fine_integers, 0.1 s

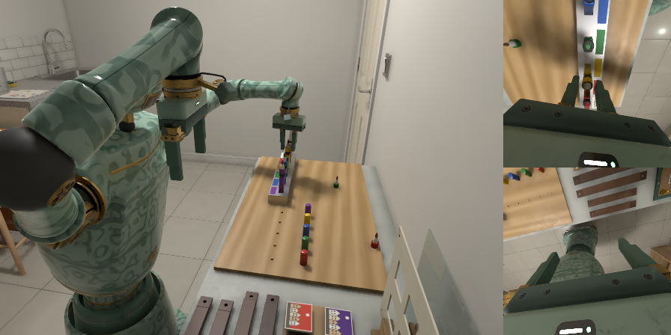R 377 -164 341, 0 0 -100, 0 -100 0, 110. L 509 442 134, 0 0 -100, -98 21 0, 30. Base. Camera 602 -685 590, -18 88 -43, 98 20 -1
37732,-16422,34145,31416,-1,-21,11000,50930,44194,13383,-19673,24406,9,2986,0,0,0

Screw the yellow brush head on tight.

37765,-16443,34120,31417,1,-17,11000,50963,44203,13397,-19716,24437,-100,1286,2,1,-3
